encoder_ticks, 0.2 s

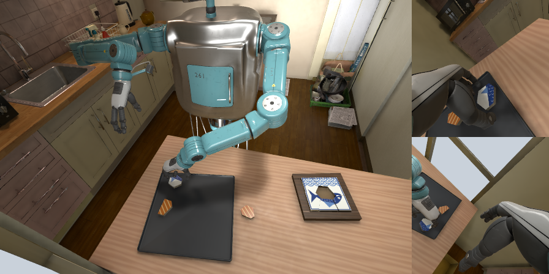R joints 94 59 -77 134 64 -89 73, 421 -211 293, 0 0 -100, 100 0 0, 96, tips 15 -12 123, 21 106 124, 4 106 125. L joints 73 10 -96 71 -91 40 156, 468 -64 42, -1 1 -100, -18 98 1, 46, tips 14 -5 122, 15 -88 123, 6 -43 74. Torso joints 408. Base. Camera 884 254 765, -65 -26 -71, -28 95 -10
3122,2717,1169,3568,2778,1034,2877,96,15,-12,123,21,106,124,4,106,125,2879,2166,955,2853,1011,2508,3817,46,14,-5,122,15,-88,123,6,-43,74,408,0,0,2048

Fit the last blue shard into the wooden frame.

3122,2717,1169,3568,2778,1034,2877,96,15,-12,123,21,106,124,4,106,125,2870,2139,957,2820,1012,2502,3800,46,15,-5,122,15,-89,123,6,-43,74,408,0,0,2048
